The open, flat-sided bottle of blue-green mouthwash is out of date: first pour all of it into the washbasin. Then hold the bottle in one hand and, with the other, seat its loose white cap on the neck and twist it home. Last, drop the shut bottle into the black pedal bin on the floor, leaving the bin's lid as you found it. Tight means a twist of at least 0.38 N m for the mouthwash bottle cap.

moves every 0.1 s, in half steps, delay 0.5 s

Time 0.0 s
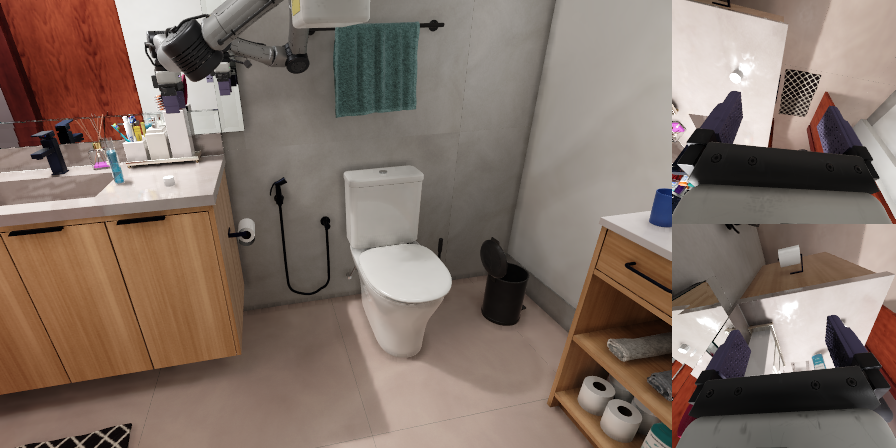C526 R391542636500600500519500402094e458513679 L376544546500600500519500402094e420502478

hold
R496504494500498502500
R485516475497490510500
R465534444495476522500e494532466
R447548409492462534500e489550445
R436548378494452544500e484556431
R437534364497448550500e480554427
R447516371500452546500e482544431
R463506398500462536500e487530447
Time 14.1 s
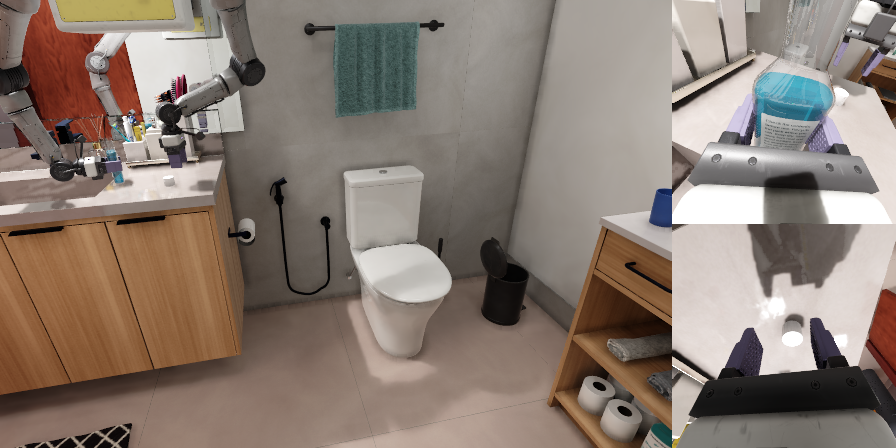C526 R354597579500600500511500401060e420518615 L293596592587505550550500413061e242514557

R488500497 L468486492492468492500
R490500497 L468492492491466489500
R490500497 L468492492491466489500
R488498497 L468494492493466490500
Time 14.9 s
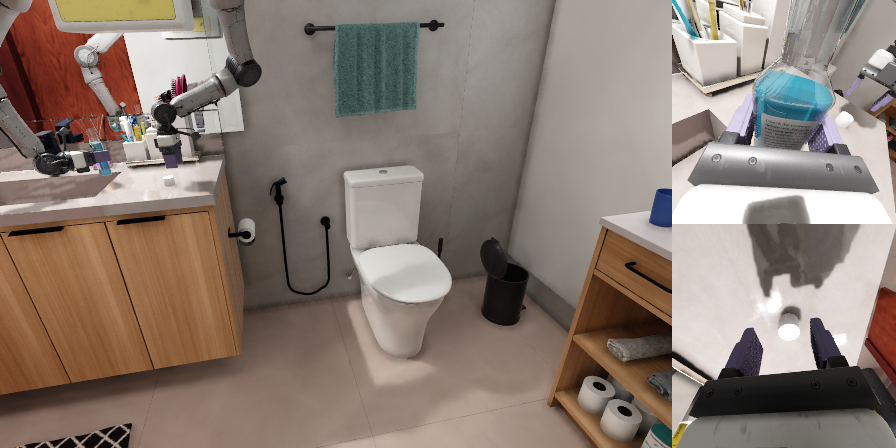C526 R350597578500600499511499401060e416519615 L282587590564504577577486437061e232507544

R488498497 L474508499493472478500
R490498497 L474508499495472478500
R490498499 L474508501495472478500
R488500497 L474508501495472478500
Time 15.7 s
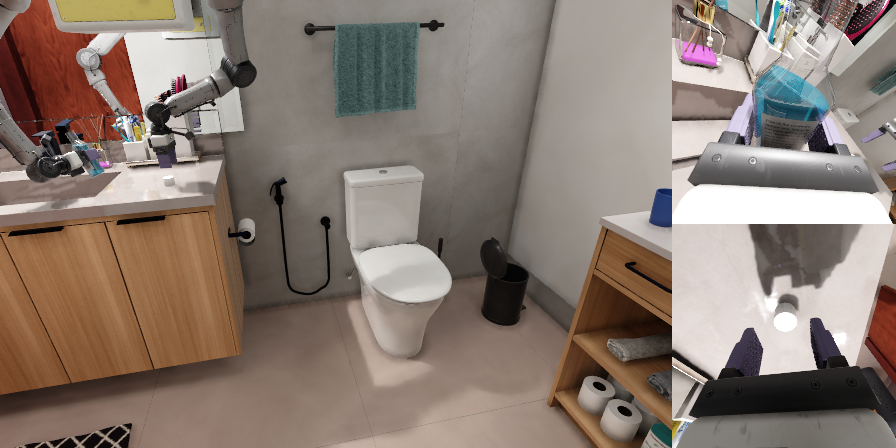C526 R345596577500600499511499401060e411519614 L269589588524502597588457479061e233510536

L488504499498488492500
R498500500 L494502500498492494500
hold
hold
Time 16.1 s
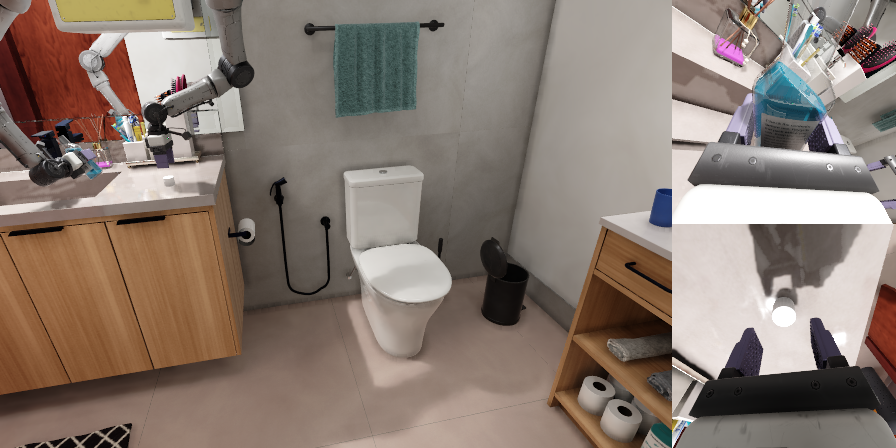C526 R343596577500600500511500401060e409519613 L264591588506503600582443497061e235512534

hold
hold
L504502500500500496500
L508506500501500488500
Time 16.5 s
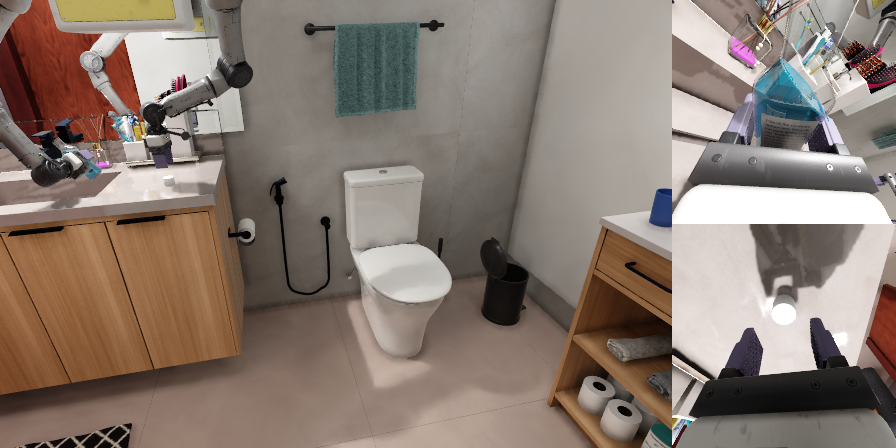C526 R342596576500600500511500401060e409519613 L262591588500504600579439503061e235513533

L514512501501500478500
L518516501501500472500
L520516501502500466500
L520516501500500464500
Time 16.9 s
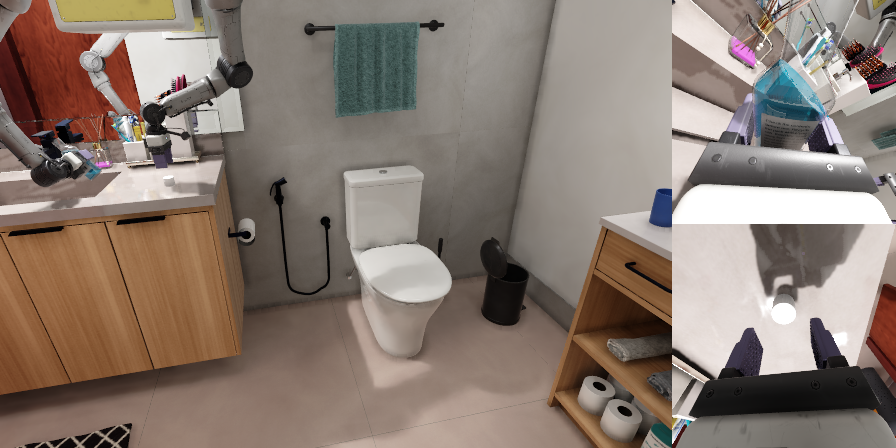C526 R342596576500600500511500401060e409519613 L262592588500504600578438503061e235513533

L518514501500500464500
L516510501502500464500e516514509
L516508501502500464500
L514504501500500466500
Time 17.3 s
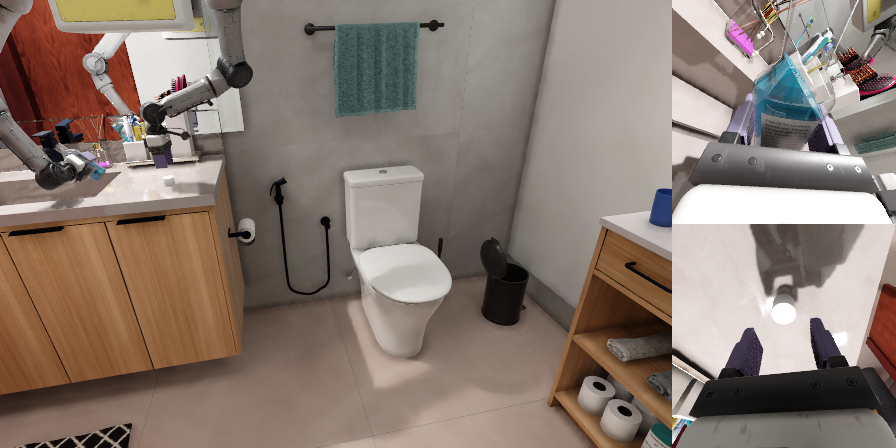C526 R342596576500600500511500401060e409519613 L266595588501503600564423502061e239517533

L510500499500500468500
L506496500502500470500
L504492500501500472500
L504490500501500472500
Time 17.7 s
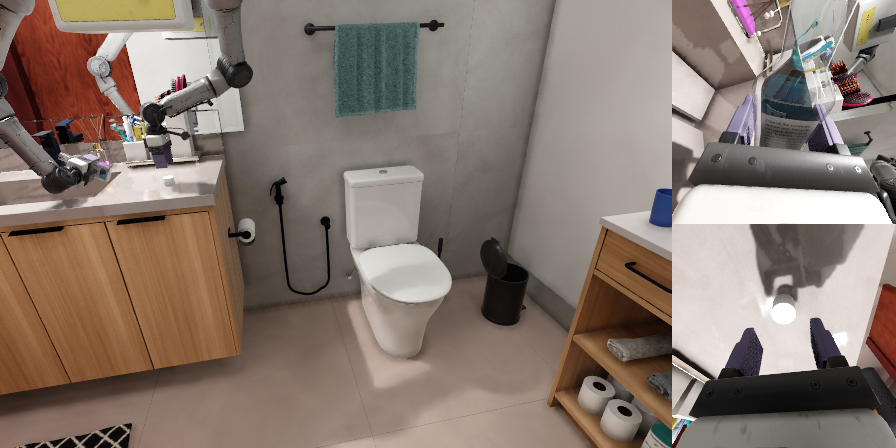C526 R342596576500600500511500401060e409519613 L269597588501502600543410501061e241519534

L502490500501500472500
L502490500501500472500
R500504500 L500488500501500474500
R500510500 L498486500501500474500
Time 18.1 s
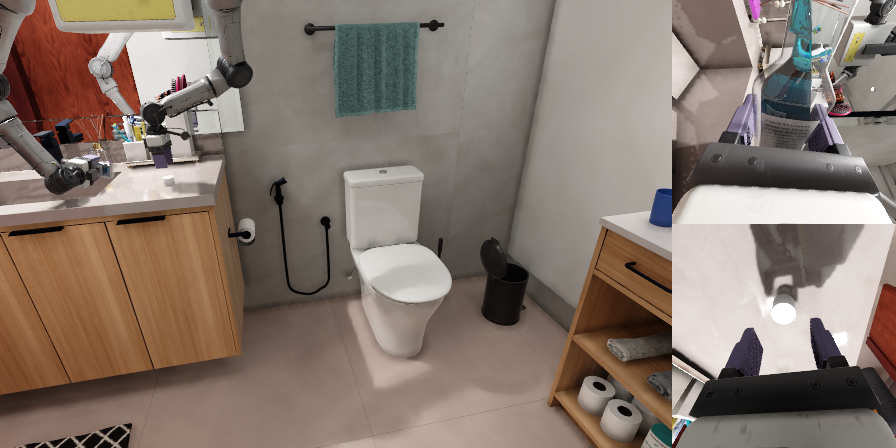C526 R342596576500600500511500401060e409519613 L271597588502501600521402501061e243520535

R500520500 L498484500501500472500
R500528502 L496484500501500472500
R500532500 L494484500502500470500e488488505
R500534500 L494482502500500468500
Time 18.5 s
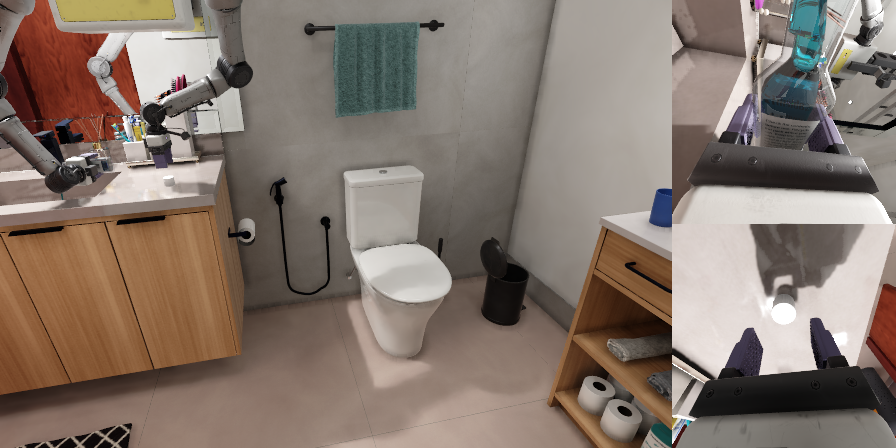C526 R342596576500600500511500401060e409519613 L272595588502500600499400500061e242519534

R500532500 L490480501500500468500
R500528500 L488480497502500466500
R500526500 L486480499502502464500
R502526500e499512484 L484480499502500464500
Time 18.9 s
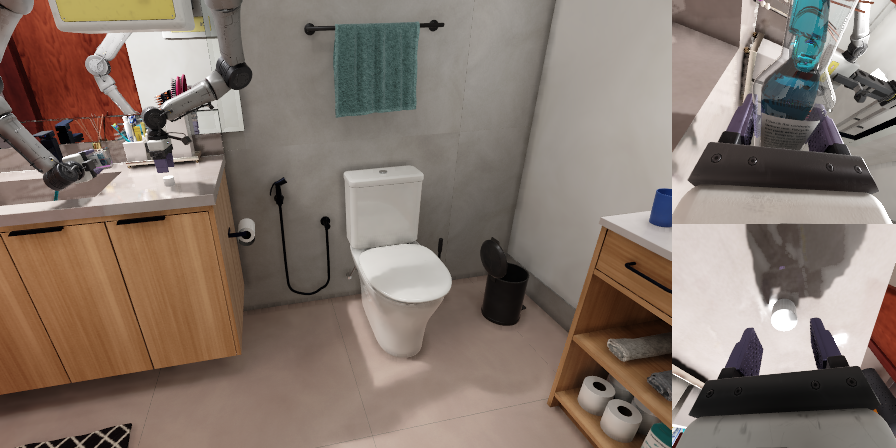C526 R342601577500600500511500401060e408521612 L271592588502498600478402499061e240517533

R500522500e499512484 L482478499502500466500
R500518500 L484480499502500468500
R500514500 L486486501501500476500
R500510498 L492492502501500484500
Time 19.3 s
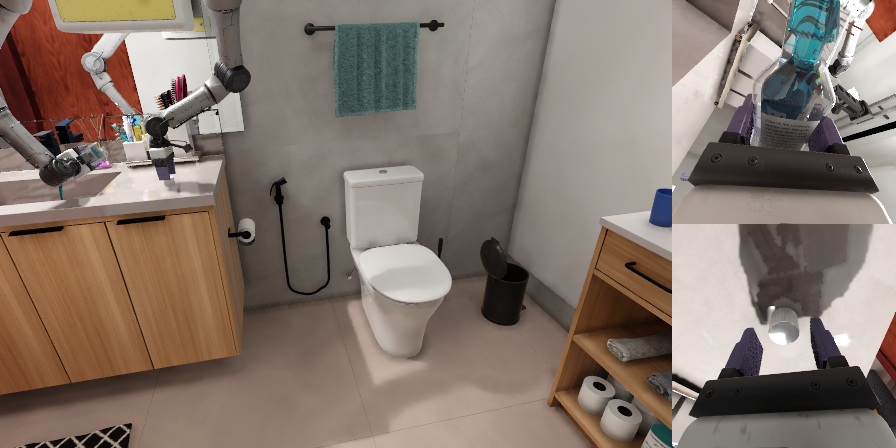C526 R342608577500600500511500401060e407523608 L269587588502497600451413499061e236513533

R500504500 L496496500
hold
hold
hold
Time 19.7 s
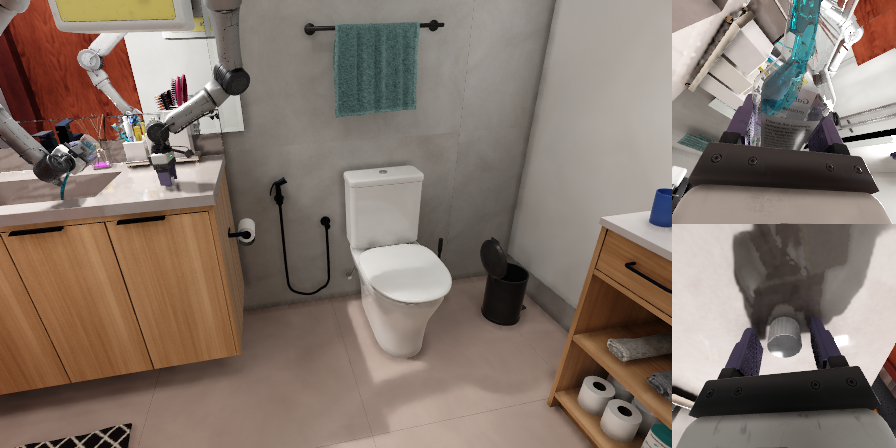C526 R342613576500600500511500401060e407525606 L265583588501496600432427498060e233510532

hold
R500500500
hold
R500500500500500500460
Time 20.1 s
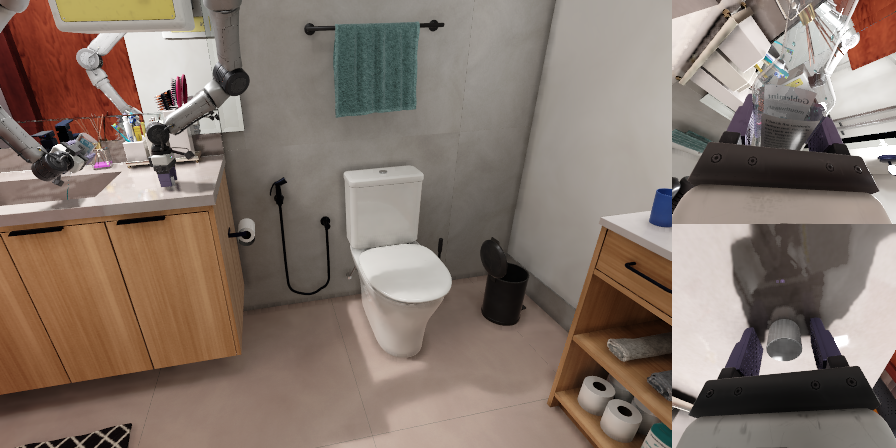C526 R342613577500600500511500401060e406525605 L265582588500496600430429498060e233510532

R500500500500500500460
R500500500500500500460
R500500500500500500460
R500500500500500500460
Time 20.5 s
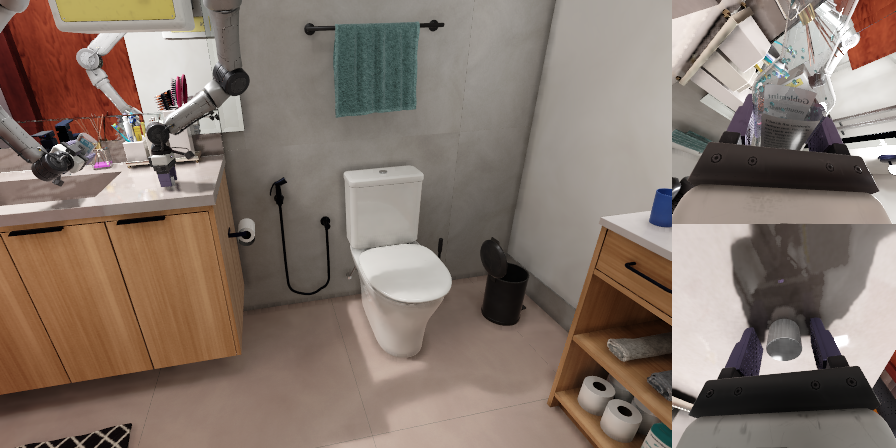C526 R342613576500600500511500401060e406525605 L265583588500496600430429498060e233510532

R500500500500500500460
hold
hold
hold
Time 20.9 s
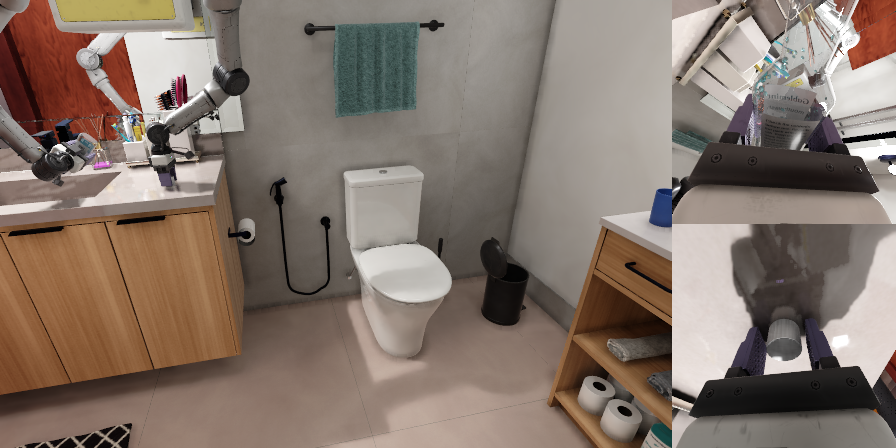C526 R342613576500600500511500401045e406525605 L265583588500496600430429498060e233510532

R500494500 L502502500500500502500
R500486500 L504504500500500508500
R500472500 L508508500499500516500
R502460500 L512510501499500524500
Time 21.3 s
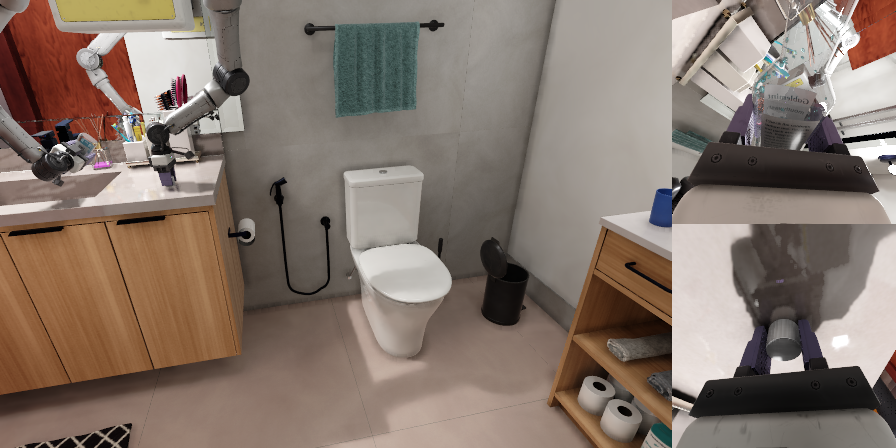C526 R342613576500600500511500401035e406525605 L265583588500496600430429498060e233510532

R506450504 L516514501498500530500
R510446509 L518518499498500534500
R515448511 L518518499498500536500
R523452513e529482526 L516516499498500538500
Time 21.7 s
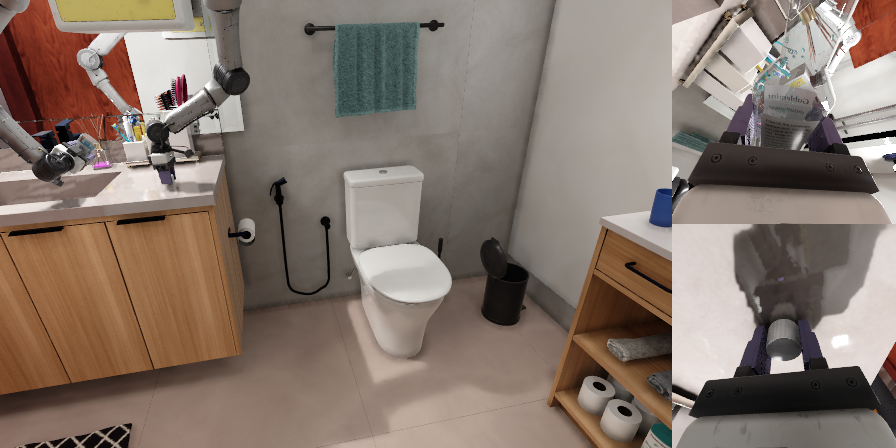C526 R342611576500600500511500401035e407525606 L265583588501496600433426498060e233510532

R527456515e533482524 L516514501498500536500e511512511
R529460518e531480524 L516514501500502536500
R527460519e531476526 L514512501500502538500
R529460518e531476524 L514510499498502538500
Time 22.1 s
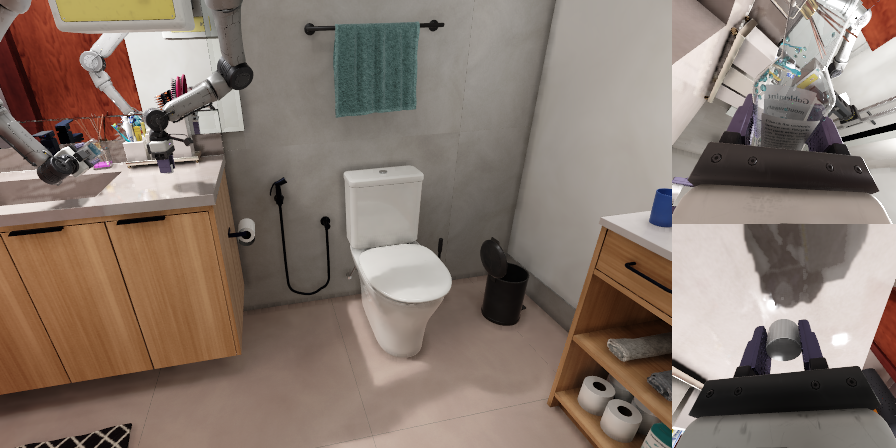C526 R343600578500600500511500401035e409521611 L269586588501498600452412499060e235513533

R531458518e531474524 L514508499498504536500
R529458518e531474522 L514506501500504536500
R529460520e531474520 L516504501502504536500
R529460520e531472520 L516502499502506536500
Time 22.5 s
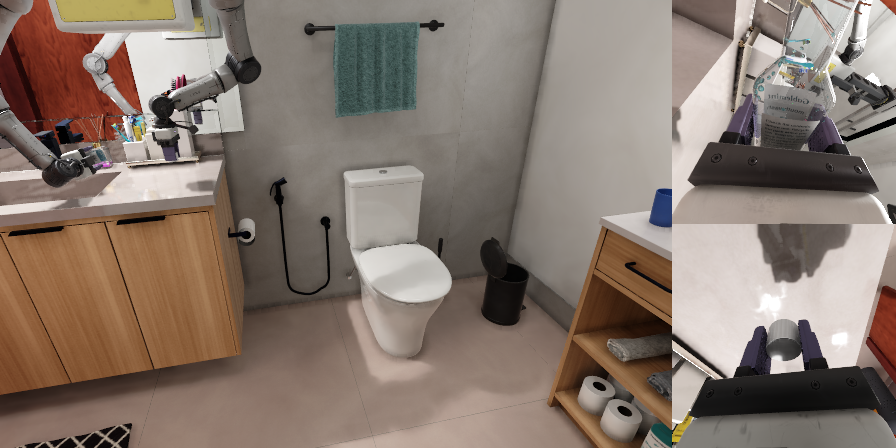C526 R350589582500600500511500401035e418515619 L272590588503499600482402499060e238516534

R529458518e531472520 L518502499500508536500
R529458518e531472518 L518500501500508536500
R529460518e533472516 L520500501502506536500
R529460520e533470514 L522500501504506536500
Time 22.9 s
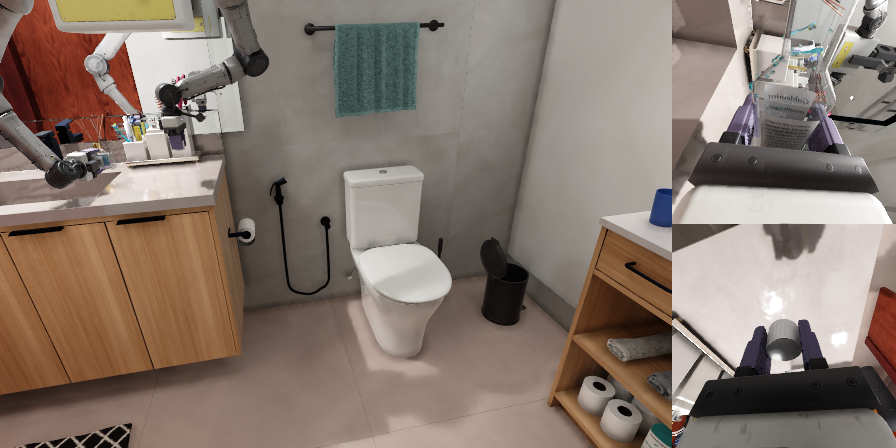C526 R357580585500600500511500401035e425509624 L276591588506500600510401500060e239517535

R529460518 L528500503504508536500
R529458520 L534500508502508536500
R529460520500500498500 L542500510504508536500
R527462517 L545498512506508536500
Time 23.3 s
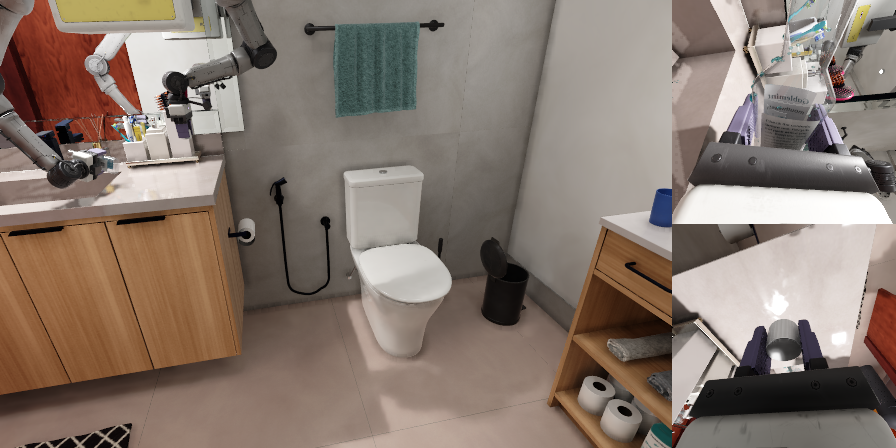C526 R363571589500600500511500401035e432503628 L280592588511502599537407497060e240517536

R517466517498500498500 L549498513504510536500
R507474516498500496500 L549498513504510534500
R495484516498500492500 L553498513506508534500
R485490513497500490500 L561498515506508534500
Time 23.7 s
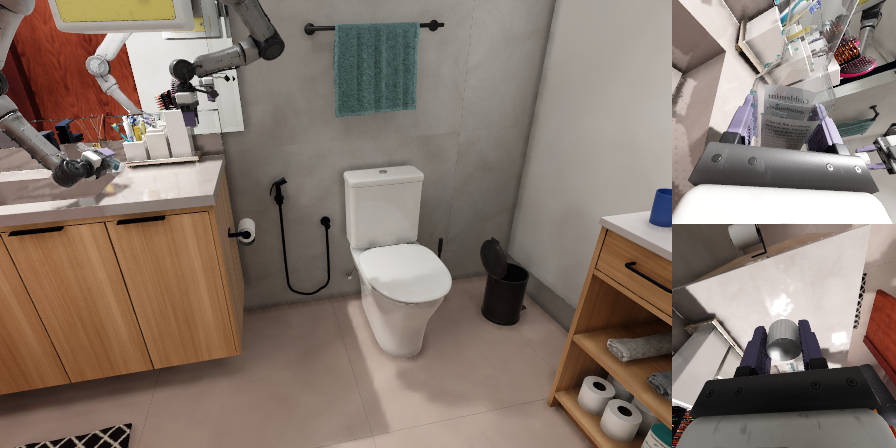C526 R370562594500600500511500401035e440495631 L287592589516502599561421492060e241519537

R477494515497500488500 L573498520506508532500e529518524
R473498515497500488500 L583496524506508528500e537522528
R473498515497500488500 L595494529507506526500e545528526
R473498513495500490500 L603496530507506526500
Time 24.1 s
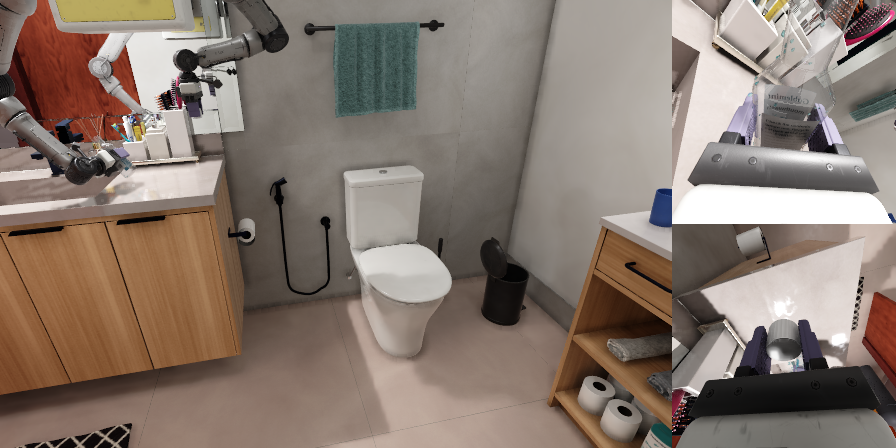C526 R372556597502600499511499401035e442491632 L296591592521503598577438485060e243520539

R473498513495500490500 L604496532507506526500
R473498515497500488500 L604496532507506526500
R473498515497498488500 L605494530507506526500e565528529
R475498513497498490500 L603494530507506526500e568524532
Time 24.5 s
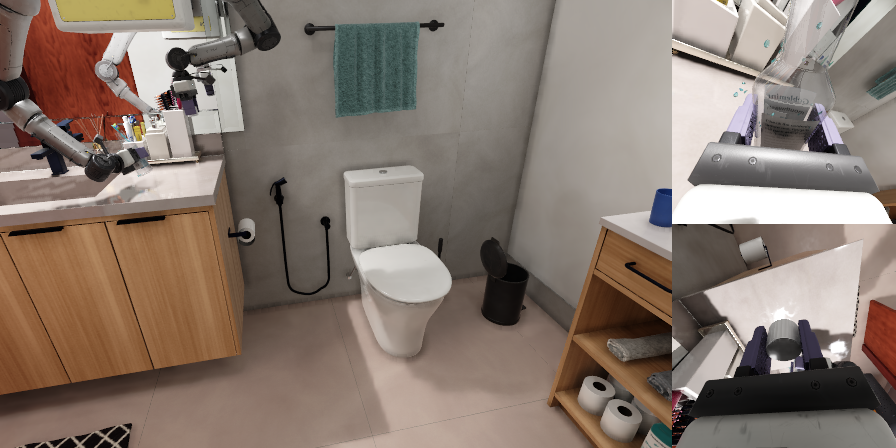C526 R367555600512599496511495401035e435489635 L313591596526504597588459478060e250524543

R477502511497500490500 L595496529507506524500
R481506509498500492500 L581498522505506520500
R486508505498500496500 L559498515503504516500
R494510504498500498500 L539498512501502510500
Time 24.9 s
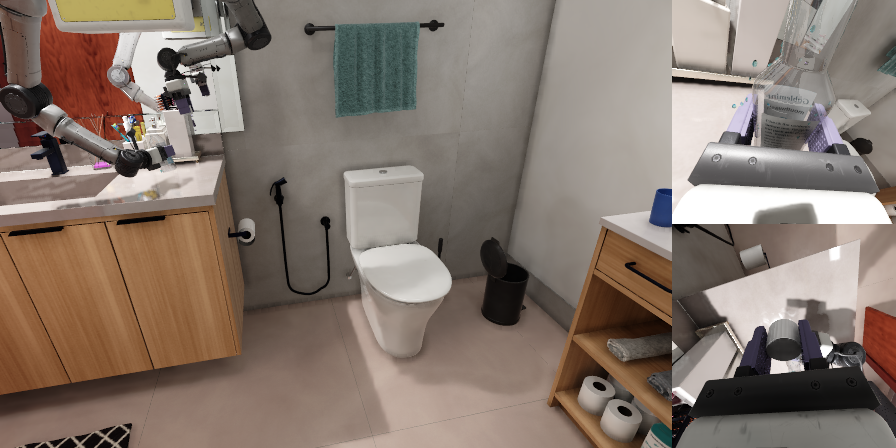C526 R360554603521597493510490401035e424488636 L339590604529505596594481472060e266533550

R496510502500500498500 L520498507502502504500
R498508500
hold
R502502500
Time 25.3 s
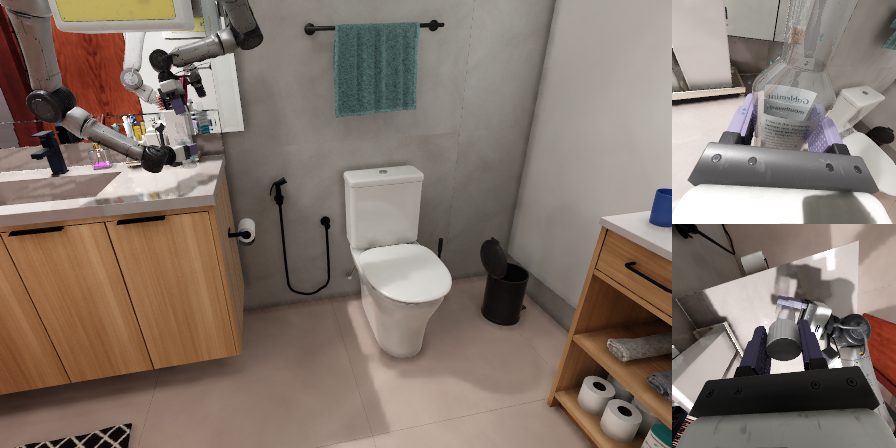C526 R356555605527596491510488401035e418488636 L356589609532505595595496468060e276536554

hold
L500500500
hold
R500504500498500500500
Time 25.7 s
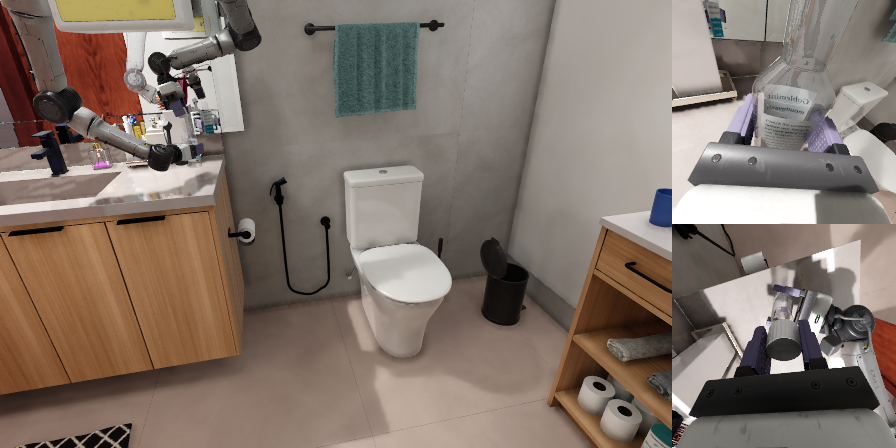C526 R356557605528596491510488401035e417489636 L359589610533505594594499467060e280537555

R500508500496502502500
R500510500
R500510502
R500510500
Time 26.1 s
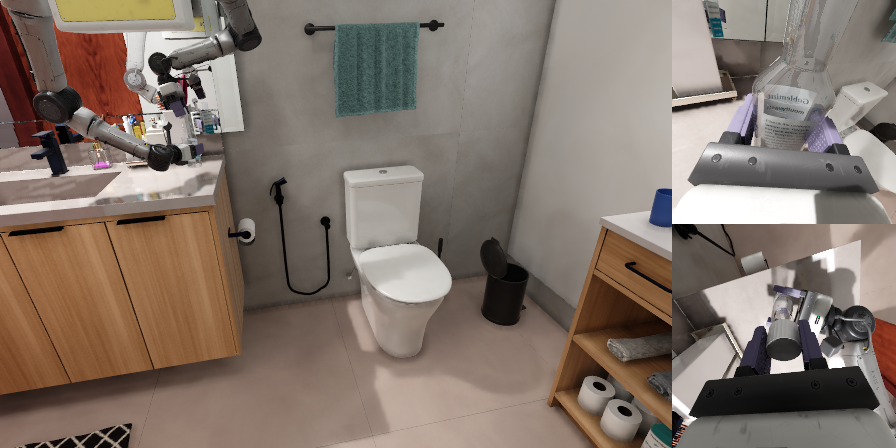C526 R356557605528596491510488401035e417489636 L359589610533505594594499467060e280537555

R502508498
R504506498
R506504498
R508504496
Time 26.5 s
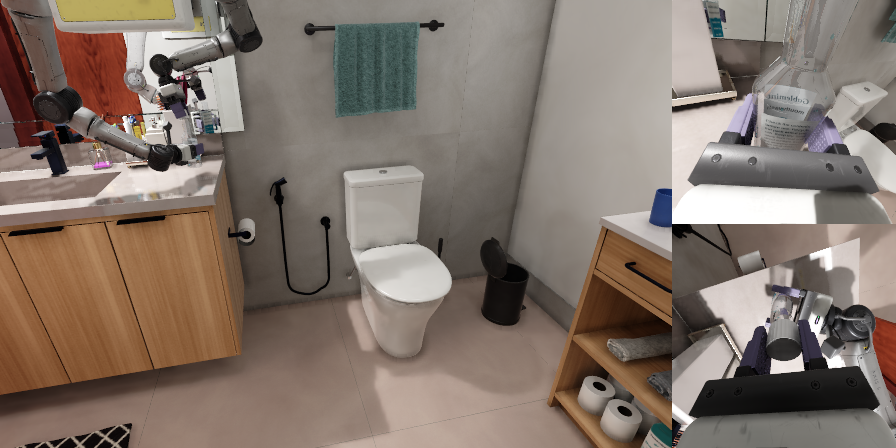C526 R356559606527596489509486401035e417491635 L360589610533505594594499467060e280537555

R510504497
R510504497500500504500 L500500500
R508506496503500512500
R508508496507500520500
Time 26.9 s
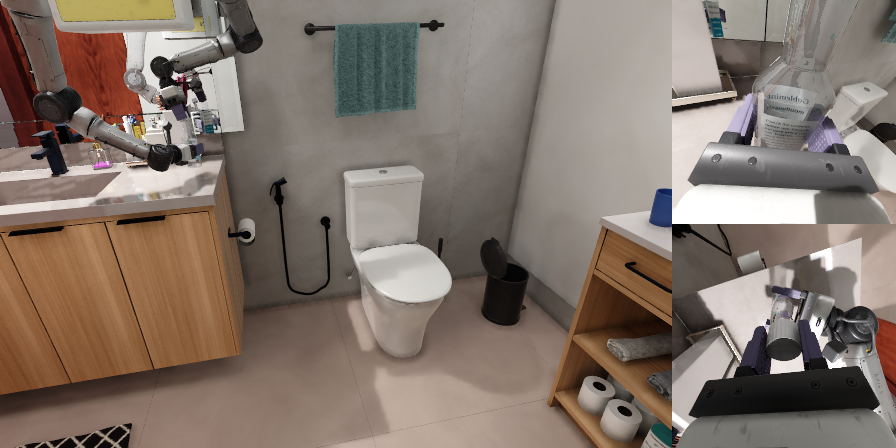C526 R357561605527596489509486401035e418491635 L360589610533505594594499467060e280537555

R506508498509500525500
R504508498509500525500
R502508500507502522500
R498508500505502516500
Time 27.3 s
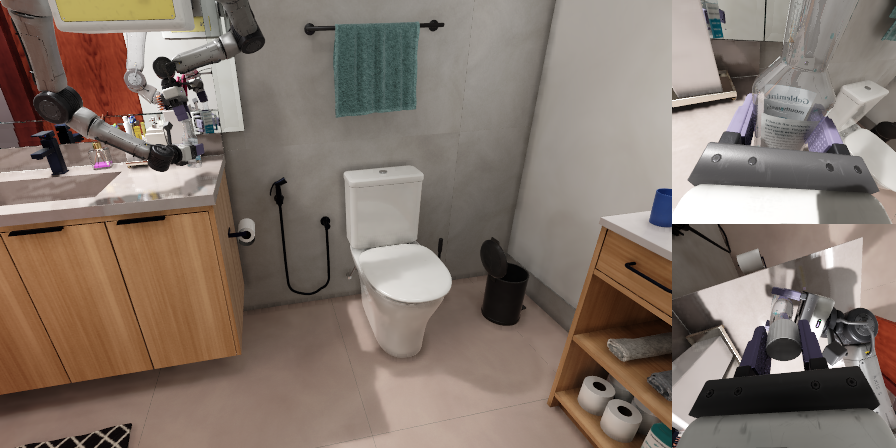C526 R358561605524597490509487401035e420491635 L360589610533505594594501467060e280537555

R498510502504500508500
R496510500
R498510500
R500510500
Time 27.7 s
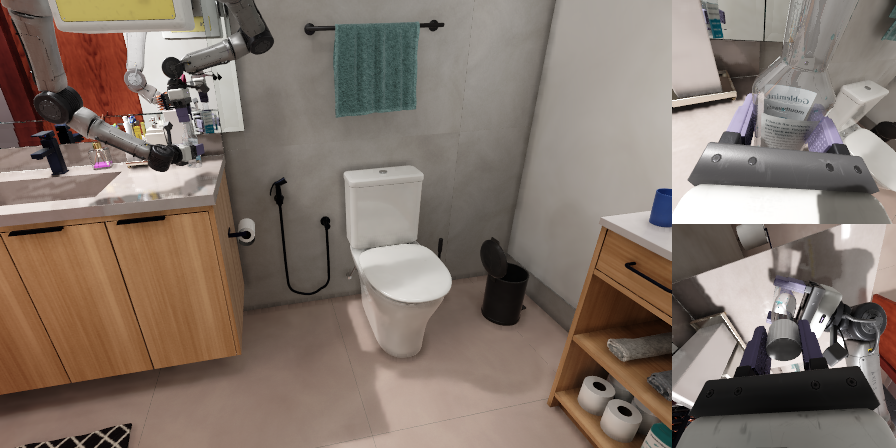C526 R358562605505600496511496401035e428492634 L360589610533505594594501467060e281537555

R500510500
R500510500
R500508500
R500506500
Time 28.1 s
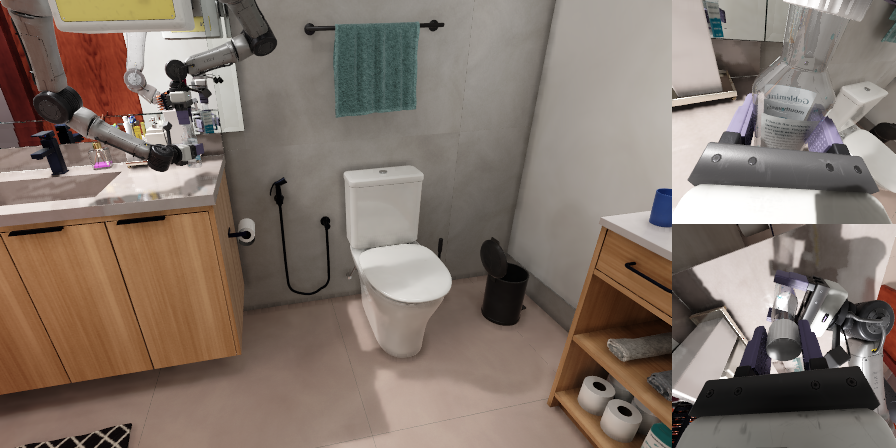C526 R358565605500600498511498401035e431494633 L360589610533505594594499467060e280537555

hold
hold
hold
R500500500498502500500
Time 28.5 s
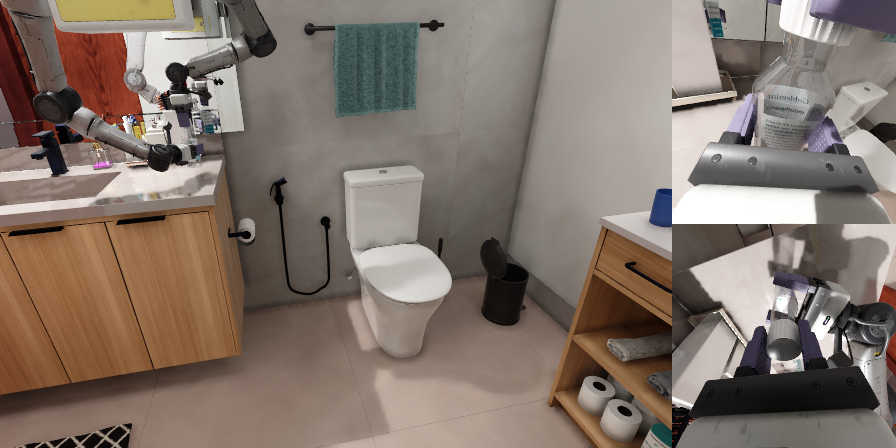C526 R358567605500600498511498401035e431495632 L360589610533505594594499467060e280537555

R500500500498524500500
R500502500500552500500
R500504498500572498500
R502504498498582498500
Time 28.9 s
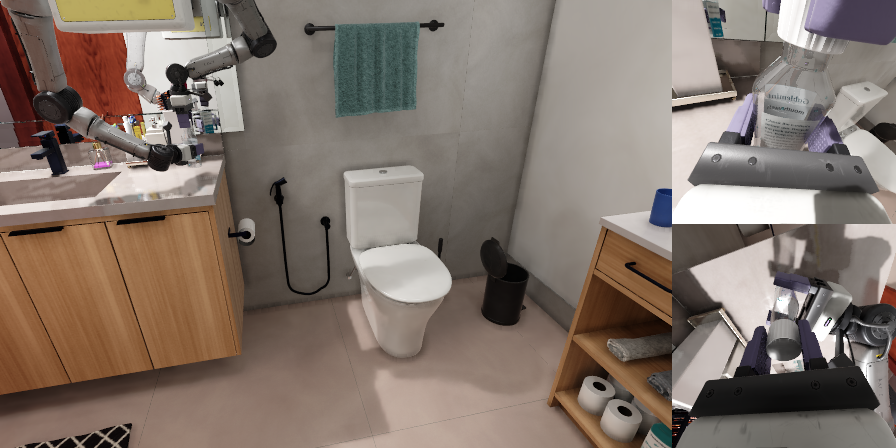C526 R358567605500600499511499401035e431495632 L360589610533505594594499467060e280537555

R502504500498588498500
R502504500500590498500
R500504500500588498500
R500504500498588498500
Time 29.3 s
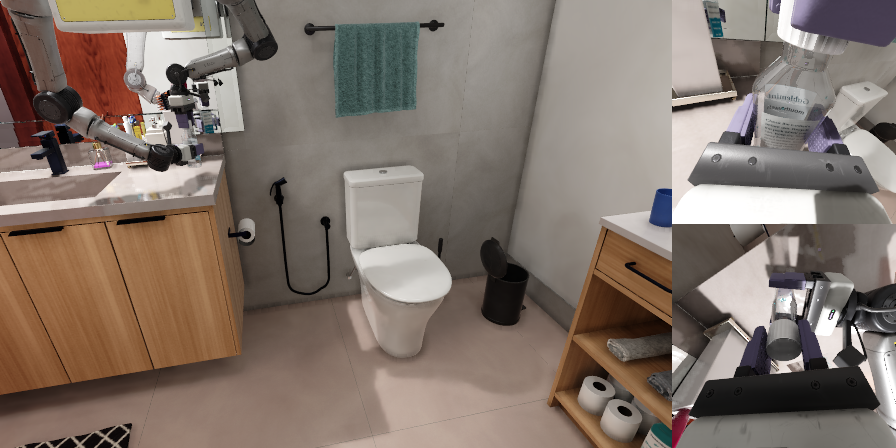C526 R358567605500600499485499401035e432497631 L360589610533505594594500467060e280537555

R502504500498590498500
R502504498500590498500
R500504498500588498500
R500504498498588498500
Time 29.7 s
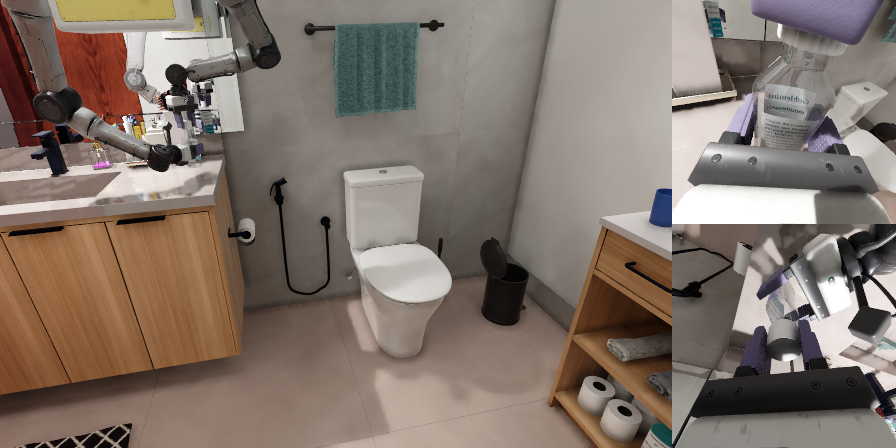C526 R358568605500600499428499431035e435505626 L360589610533505594594499467060e280537555

R500504500498590498500
R500504500500590498500
R500504498500588498500
R500504498498588498500
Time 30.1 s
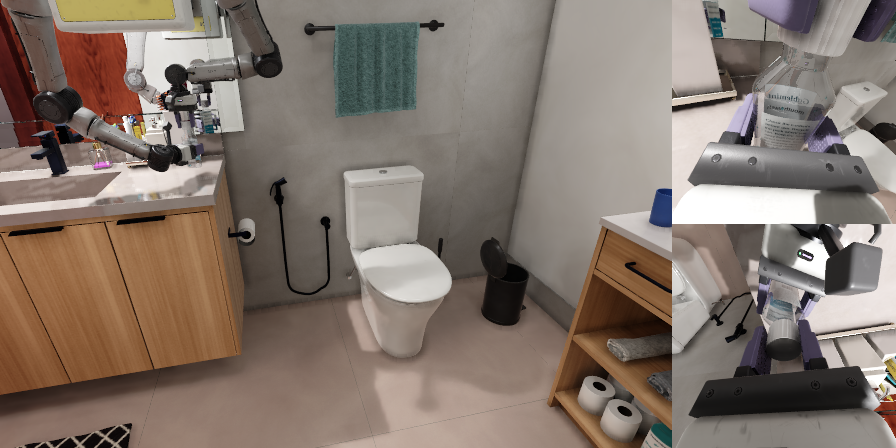C526 R358568605500600499400500499035e438514617 L360589610533505594594499467060e280537555

R500504498498590498500
R500504500500590498500
R500504498500588498500
R500504500498588498500
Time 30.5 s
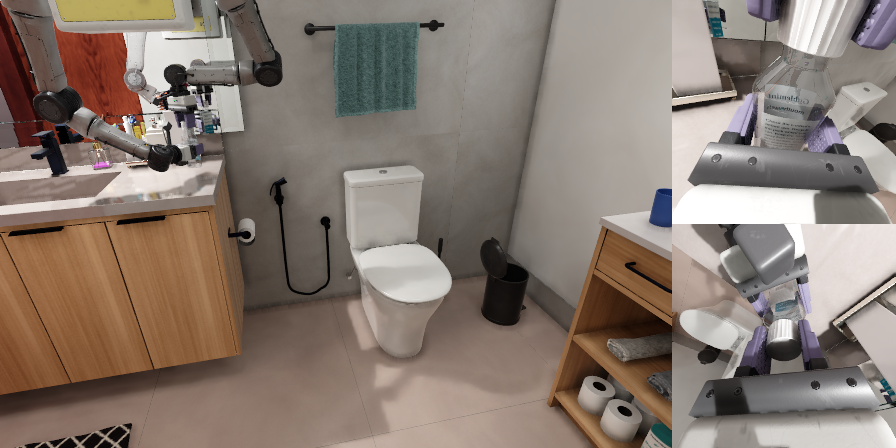C526 R358568605500600499421501561035e439520610 L359589610533505594594499467060e280537555

R500504500498588498500
R500504500500588498500
R500504498500588498500
R500504498498584498500
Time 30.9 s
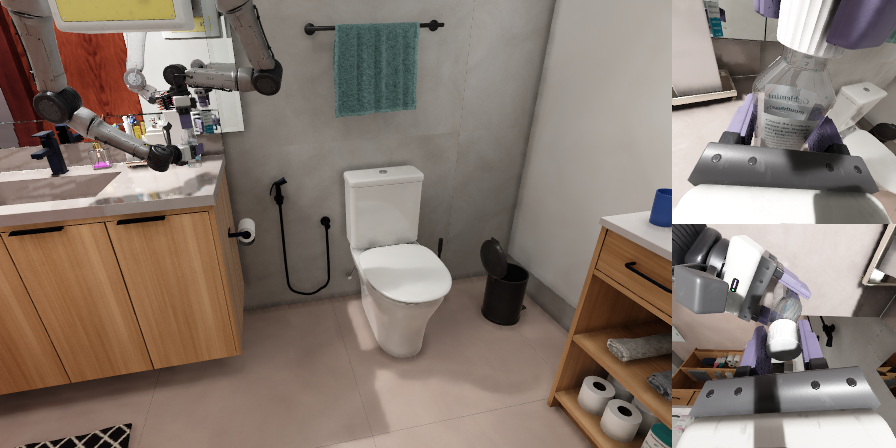C526 R358568605500600499477501597035e439527601 L360589610533505594594499467060e280537555

R500504500498572500500
R500504500500562500500
R500502500500552498500
R500504498498544498500
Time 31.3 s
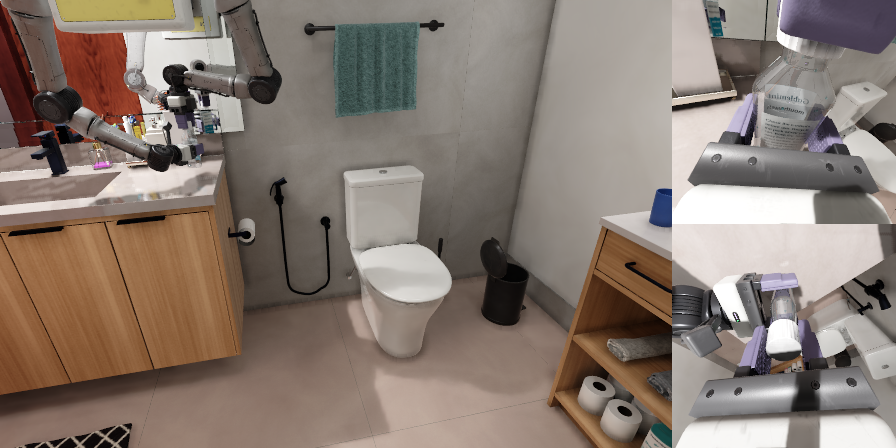C526 R358568605500600499541501591035e437533591 L360589610533505594594499467060e280537555

R500504500498542500500
R500504500500542500500
R500504500500542498500
R500504500498542498500
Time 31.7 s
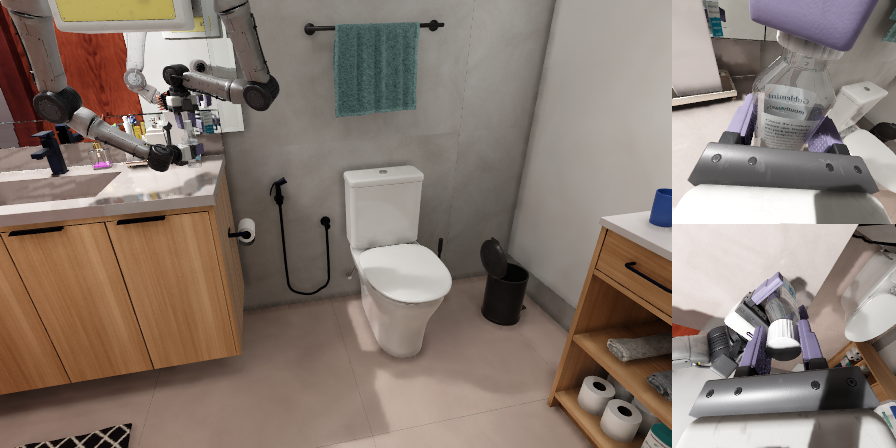C526 R358568605500600499579501561035e435537583 L360589610533505594594499467060e280537555

R500504500498544500500
R500504500500544500500
R500504500500536498500
R500500500500488500500 L500500500500500500500
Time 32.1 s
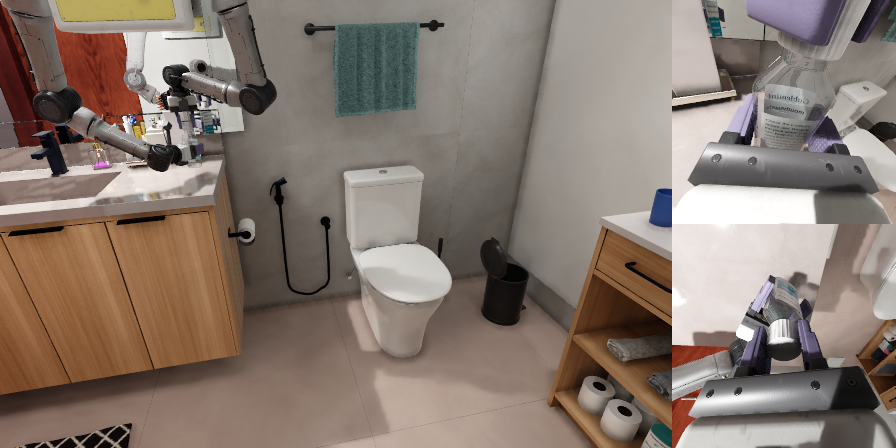C526 R358568605500600499594501535035e433539578 L360589610534505594594499466060e280537555

hold
hold
hold
hold
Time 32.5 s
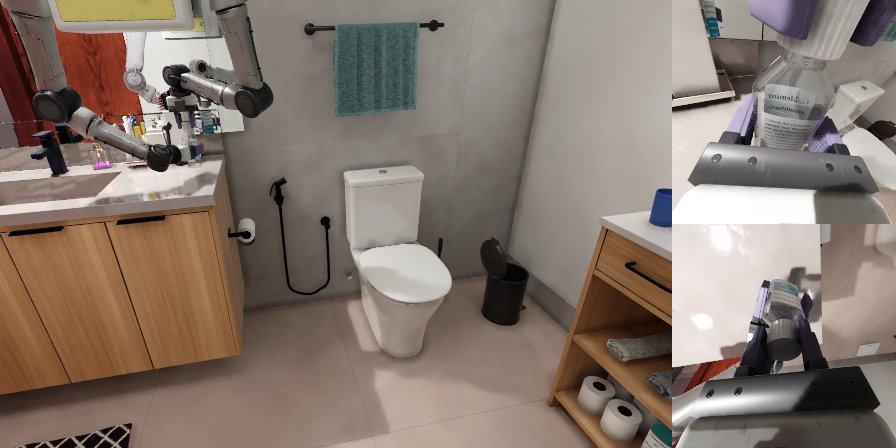C526 R358568605500600498600500508035e430541573 L360589610535505594594499465060e280537555

R500500500500500500500
R500500500500504500500e504498508
R500500500500506500500e507496514
R500500502500506500500e507494514
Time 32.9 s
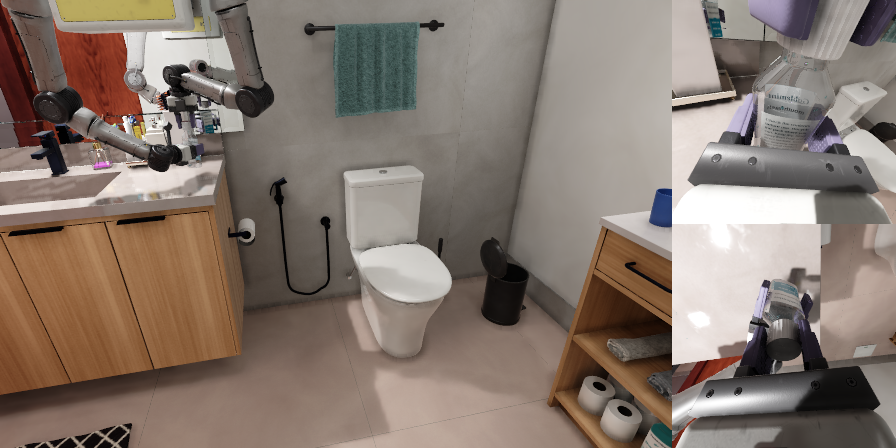C526 R358568605500600498599501516035e431540574 L360589610533505594594499467060e280537555

R500500500500508500500e505494512
R500500500500508500500e505496510
R500500502500508500500e502498506 L498500502500496500500
L498500502500494500500
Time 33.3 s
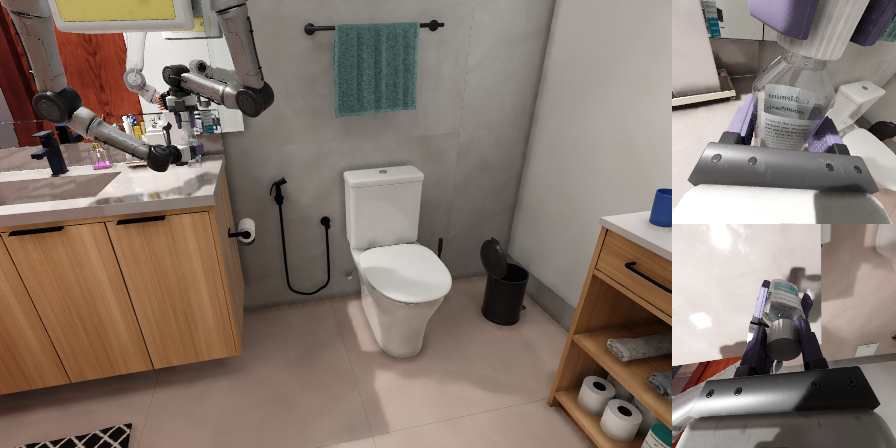C526 R358568605500600498599501514035e432540576 L360589610535505594594499465060e280537555

L498500500
R500500500500506500500 L500500500500492500500
R500500500500508500500
hold
